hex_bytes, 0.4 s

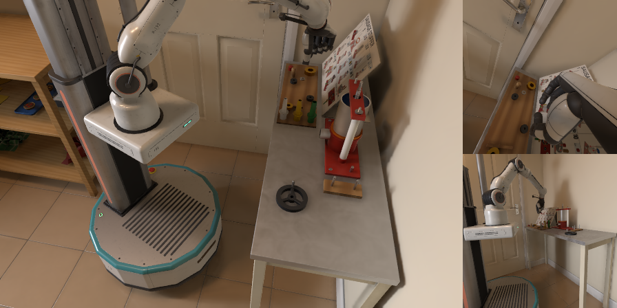R 304 673 1176, 0 100 -1, 44 1 90, 12, tips 24 43 155, 25 91 157, 9 62 105, -14 57 94, -30 55 85. Base. Camera 1594, -1 71 70, 100 1 0

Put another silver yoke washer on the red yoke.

91CBAFA9F80B80D4BBEA4800800800800800800800800800800800800800800800800800800
